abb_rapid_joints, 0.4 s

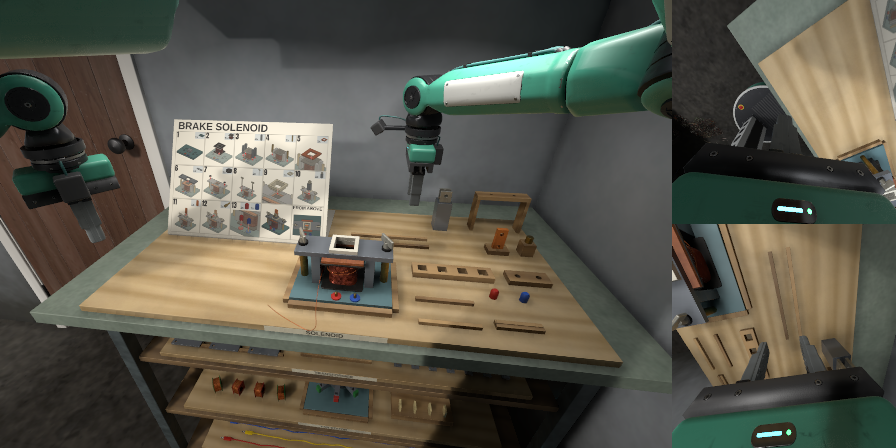R joints 36 52 -54 90 59 -80 -50, 558 -387 157, 0 0 -100, 99 -17 0, 46. L joints 13 39 -46 123 37 -99 95, 377 194 177, 1 0 -100, 64 -77 1, 0. Torso joints 945. Base. Camera -66 -195 448, 86 -2 -50, -3 -100 0
T_ROB_R: MoveAbsJ [36.1,51.8,-54.3,89.6,59.4,-79.8,-50.1], vmax, fine, tool0;
T_ROB_R: g_MoveTo 45.7;
T_ROB_L: MoveAbsJ [13.2,39.3,-46.2,123.3,36.6,-99.4,95.2], vmax, fine, tool0;
T_ROB_L: g_MoveTo 0.0;
Set_torso [945.1];
Set_base [0.0,0.0,0.0];

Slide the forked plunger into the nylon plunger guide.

T_ROB_R: MoveAbsJ [41.9,49.4,-52.6,72.8,62.6,-79.0,-64.1], vmax, fine, tool0;
T_ROB_R: g_MoveTo 41.2;
Set_base [0.0,-0.1,0.0];
